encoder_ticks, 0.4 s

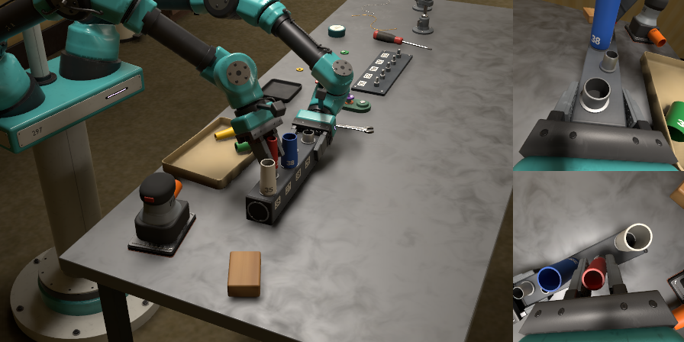R joints -16 61 73 -56 33 59, 861 -59 113, 50 -3 -86, -6 -100 0, 25. L joints 5 73 44 58 66 69, 836 104 40, 21 -92 -31, -97 -22 0, 60. Camera 1610 -1048 872, -52 66 -54, 79 61 -2
1868,2739,2879,1408,2424,2719,25,2101,2873,2545,2709,2800,2832,60

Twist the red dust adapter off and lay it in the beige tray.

1859,2740,2869,1386,2463,2800,0,2102,2878,2546,2705,2795,2830,50
